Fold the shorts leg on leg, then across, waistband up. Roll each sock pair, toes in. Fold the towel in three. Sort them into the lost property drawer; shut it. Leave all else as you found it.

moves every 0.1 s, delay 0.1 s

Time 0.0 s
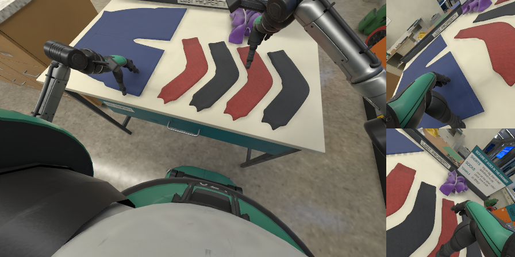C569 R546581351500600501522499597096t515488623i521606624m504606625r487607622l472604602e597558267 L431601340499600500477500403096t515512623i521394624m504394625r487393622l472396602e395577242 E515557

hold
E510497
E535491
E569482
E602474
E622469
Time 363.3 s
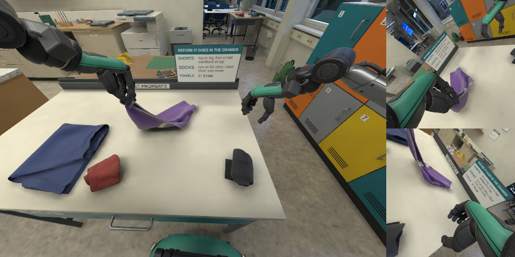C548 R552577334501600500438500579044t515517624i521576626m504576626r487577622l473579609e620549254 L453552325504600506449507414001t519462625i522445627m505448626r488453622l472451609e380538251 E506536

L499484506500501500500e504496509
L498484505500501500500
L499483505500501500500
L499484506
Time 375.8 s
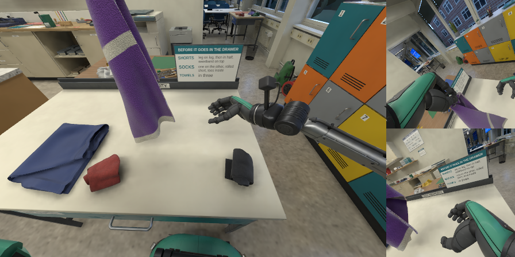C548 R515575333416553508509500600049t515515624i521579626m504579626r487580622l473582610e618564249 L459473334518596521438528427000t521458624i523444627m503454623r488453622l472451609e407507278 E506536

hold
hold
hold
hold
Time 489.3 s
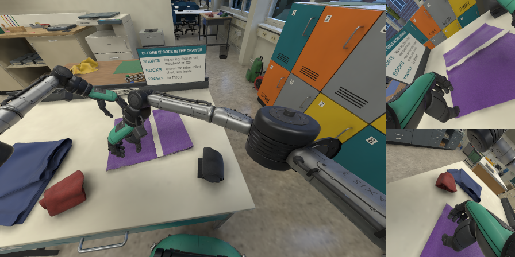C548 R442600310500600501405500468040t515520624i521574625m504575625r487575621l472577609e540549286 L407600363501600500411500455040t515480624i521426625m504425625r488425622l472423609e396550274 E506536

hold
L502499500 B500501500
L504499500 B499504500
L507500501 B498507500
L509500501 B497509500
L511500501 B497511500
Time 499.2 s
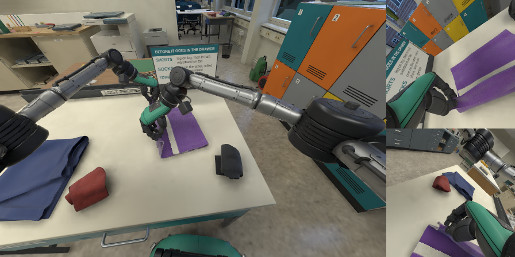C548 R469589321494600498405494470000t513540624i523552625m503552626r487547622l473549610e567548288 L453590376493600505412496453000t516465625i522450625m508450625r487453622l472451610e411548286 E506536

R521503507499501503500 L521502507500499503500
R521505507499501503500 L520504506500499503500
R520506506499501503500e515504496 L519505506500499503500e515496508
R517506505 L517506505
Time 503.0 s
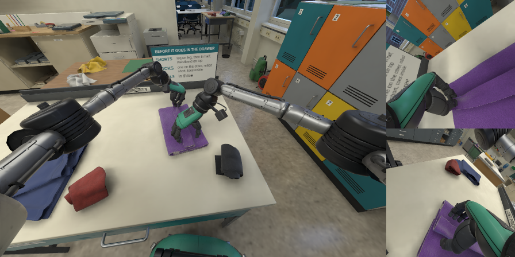C548 R493603329503600501404504471056t515511624i521582625m504582625r488583622l472584609e578551286 L477603385488599507413493451000t516465625i522451625m508450625r487453622l472451610e432551294 E506536

R499499500500500497500
R498499500501499497500
R498499500501499497500
R499499499501500497500
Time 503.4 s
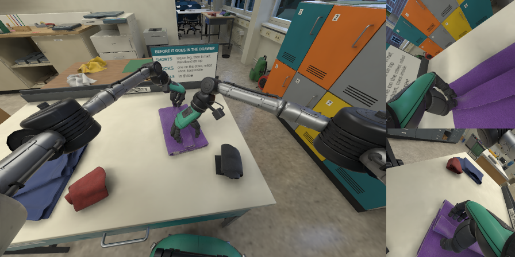C548 R493603329508600502405508470056t515511625i521582625m504582625r488583622l472584609e576550286 L477603385488599507413493451000t516465625i522451625m508450625r487453622l472451610e432551294 E506536

R500500500
R500500500500500499500
hold
hold
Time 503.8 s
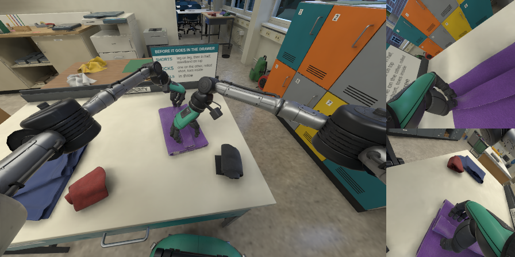C548 R493603329510599503405510470056t515511625i521582625m504582625r488583622l472584609e575549287 L477603385488599507413493451000t516465625i522451625m508450625r487453622l472451610e432551294 E506536

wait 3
R498500501501499499500
R497500503501499498500
R496501504501499496500
R496502505502499495500
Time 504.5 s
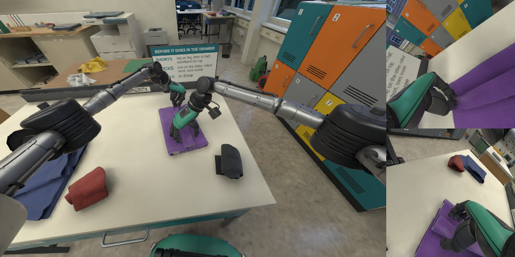C548 R492603330512599504406513469056t515511625i521582625m504582625r488583622l472584609e573548287 L477603385488599507413493451000t516465625i522451625m508450625r487453622l472451610e432551294 E506536

R497502506502499494500
R499502506502499495500
R504502505502499497500
R509502505
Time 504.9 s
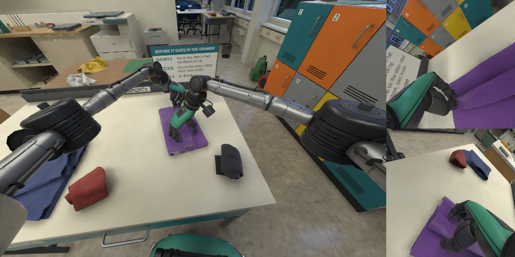C548 R491604332519598506407520469056t515511625i521582625m504582625r488583622l472584609e569547288 L477603385488599507413493451000t516465625i522451625m508450625r487453622l472451610e432551294 E506536

R511501505
R511501504
R511500504
R511499504
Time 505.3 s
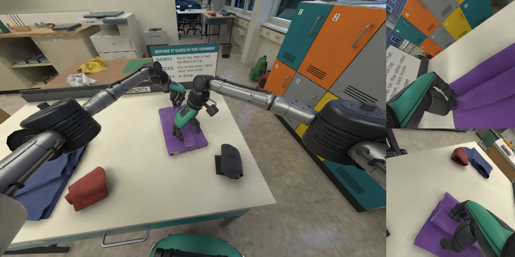C548 R496605335519598507407521469056t515511625i521582625m504582625r488583622l472584609e571547288 L477603385488599507413493451000t516465625i522451625m508450625r487453622l472451610e432551294 E506536

R511499504
R511500503
R510499503
R510499503
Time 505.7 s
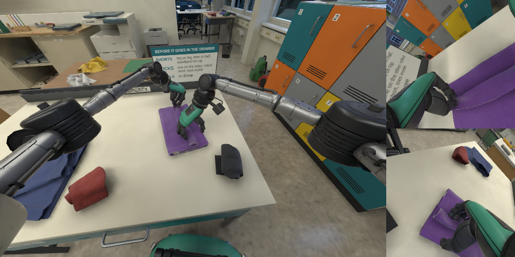C548 R500605337519598507407521469056t515511625i521582625m504582625r488583622l472584609e574548287 L477603385488599507413493451000t516465625i522451625m508450625r487453622l472451610e432551294 E506536

R510499503
R509499502e504496499
R507499501
R505499501
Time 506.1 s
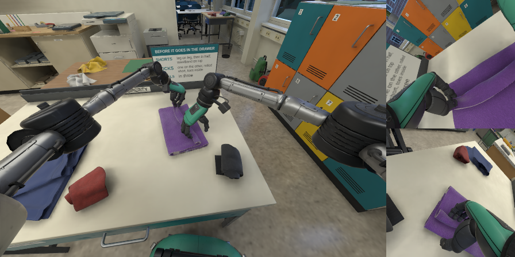C548 R504605338519598507407521468056t515511625i521582625m504582625r488583622l472584609e575547287 L477604385488599507413493451000t516465625i522451625m508450625r487453622l472451610e432551294 E506536

hold
hold
hold
hold
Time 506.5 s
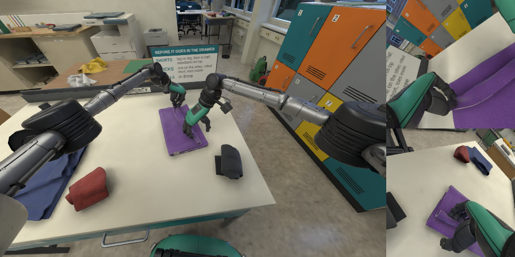C548 R505605338519598507407521468056t515511625i521582625m504582625r488583622l472584609e576547287 L477604385488599507413493451000t516465625i522451625m508450625r487453622l472451610e433551294 E506536

R502499500 L500499499501500499500t504461481i497521490
R503499500 Lt502474489i498509495m497502497r499492502l498493501
R505500501499501499500 L498499499501500498500t500502499i500486501m497483501r499479502l497480502
R505500501 L497498498501501497500t500521500i500472500m499471501r500472500l500468500
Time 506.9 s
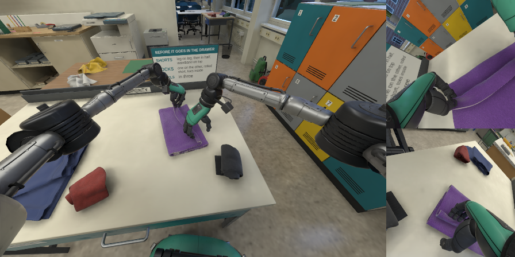C548 R506605339520598507407521469056t515511625i521582625m504582625r488583622l472584609e576547287 L477603385489599508413495451003t515464624i521446626m505445625r487443623l470442611e431552294 E506536

R506500502 L497499498501501496500t500527500i500472499m499477500r500474499
R507499502 L497499497501501495500t500521500i500480499m499485499r501486498
R508500502 L497499497501501495500t500508499i500492499m499493499r501493499l501495498
R508500502 L497499497501501495500t500501500i500498500
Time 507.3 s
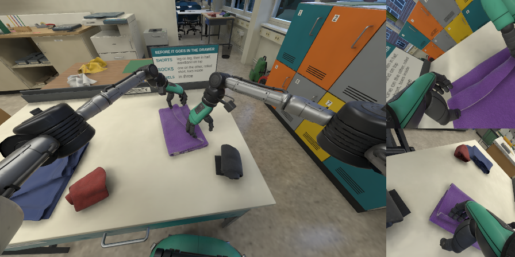C548 R509605339520598506407521469056t515511625i521582625m504582625r488583622l472584609e577547287 L476603384496599510412501452055t515489624i521418625m504420625r487419622l472417610e427553292 E506536

R507500502 L498500497501500495500
R507499502 L497500498502500495500
R507499502 L498499497502501495500
R507499502 L497500497501501496500
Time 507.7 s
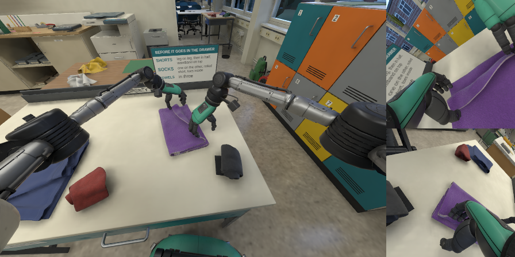C548 R512605341520598506407521469056t515511625i521582625m504582625r488583622l472584609e579547286 L476603383503599513412508453056t515488624i521418625m504418625r488418622l472416609e423556290 E506536

R507500502 L498500497501501496500
R506500502 L498500497501500495500
R506500502 L498500496501500495500
R505500501 L498499497501501495500
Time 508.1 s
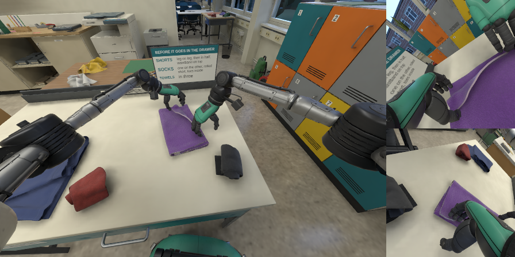C548 R514605341520598506407521469056t515511625i521582625m504582625r488583622l472584609e580547286 L475603382509599514413515454055t515488624i521418625m504418625r488418622l472416609e420558288 E506536

R505500501 L499500497501501496500
R505499501 L499500497501500496500
R504499501 L500500497501500497500
hold
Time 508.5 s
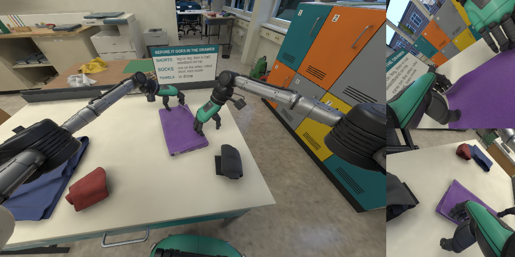C548 R516605342520598506407521469056t515511625i521582625m504582625r488583622l472584609e580547286 L475603381514598516413520454055t515488624i521418625m504418625r488418622l472416609e418559287 E506536

R501500500 L500500499500500499500
hold
hold
L500499500
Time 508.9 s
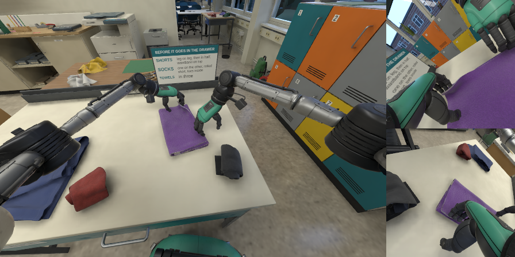C548 R517605342520598506407521469056t515511625i521582625m504582625r488583622l472584609e581547286 L475603381515598516414521454055t515488624i521418625m504418625r488418622l472416609e418560286 E506536

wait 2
L502500501
R500499500 L505500501e502496503
L509500502500500501500
R500498501 L511500503501499502500
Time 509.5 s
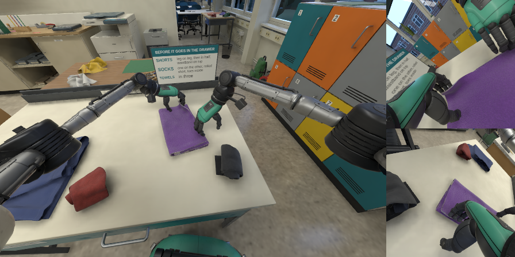C548 R517605342520598506407521469056t515511625i521582625m504582625r488583622l472584609e581547286 L476603381515598516413521454055t515488624i521418625m504418625r488418622l472416609e418560287 E506536

R500497501 L514501504501499502500
R500496500500500501500 L516501505501499502500
R501496500 L517501505501498502500
R501496500 L517501505
